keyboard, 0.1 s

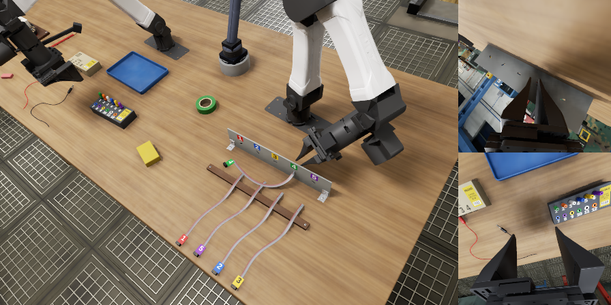R -571 604 787, 6 100 4, 72 -2 -70, 75. L 80 689 453, -81 57 -17, 44 39 -81, 14. Camera 1584, -12 80 58, 99 14 0

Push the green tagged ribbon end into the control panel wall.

-
